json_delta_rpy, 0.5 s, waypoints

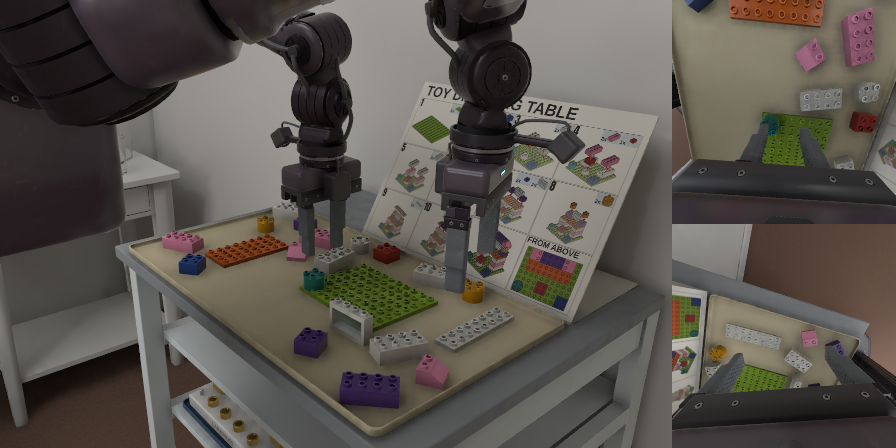R 474 -216 135, 0 0 -100, -93 -37 0, 110. L 473 53 73, 0 0 -100, 100 -1 0, 42. Base. Camera -60 -610 422, 60 72 -35, 77 -64 0

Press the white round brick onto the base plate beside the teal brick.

{"right": {"position": {"x": 0.7, "y": 0.4, "z": -0.4}, "rotation": {"roll": -0.1, "pitch": 0.0, "yaw": 0.0}}, "left": {"position": {"x": 124.1, "y": 55.1, "z": -14.6}, "rotation": {"roll": 0.0, "pitch": 0.0, "yaw": 10.9}}, "base": {"forward": -0.2, "left": 0.1, "turn_left": 0.0}}
